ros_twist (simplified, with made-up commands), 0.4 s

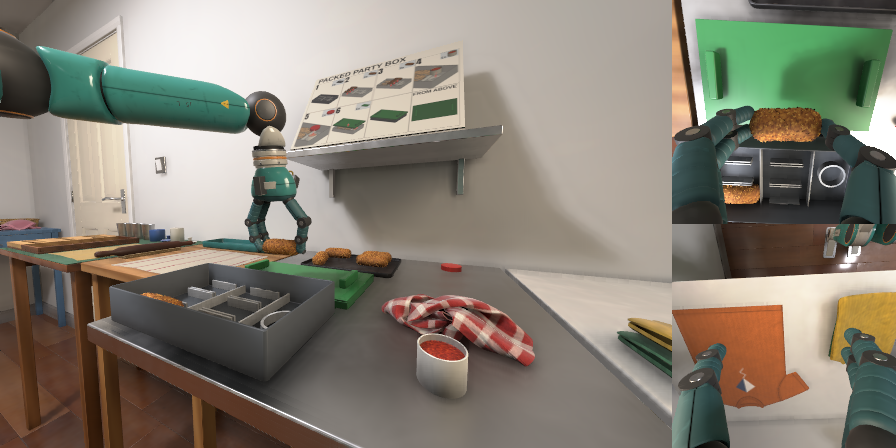R 379 -493 236, 0 0 -100, 0 100 0, 126, tips 0 -75 146, 12 74 147, -12 74 147. L 534 314 92, 18 1 -98, -2 -100 -2, 71, tips 0 47 145, 12 -40 146, -12 -42 146. Base. Head 24 4. Camera 177 37 162, 91 40 -7, 40 -92 0

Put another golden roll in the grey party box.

right_twist: {linear: {x: 0.000, y: 0.000, z: 0.000}, angular: {x: 0.00, y: 0.00, z: 0.00}}
right_gripper: {position: 0.126}
right_thumb: {thumb_x: 0.000, thumb_y: 0.000, thumb_z: 0.000}
right_index: {index_x: 0.000, index_y: 0.000, index_z: 0.000}
right_middle: {middle_x: 0.000, middle_y: 0.000, middle_z: 0.000}
left_twist: {linear: {x: -0.183, y: 0.136, z: 0.007}, angular: {x: 0.00, y: 0.33, z: 0.00}}
left_gripper: {position: 0.055}
left_thumb: {thumb_x: 0.000, thumb_y: -0.004, thumb_z: -0.001}
left_index: {index_x: 0.000, index_y: 0.003, index_z: -0.001}
left_middle: {middle_x: 0.000, middle_y: 0.000, middle_z: 0.000}
cmd_vel: {linear: {x: 0.000, y: 0.000}, angular: {z: 0.000}}
head: {pan: 0.00, tilt: 0.00}
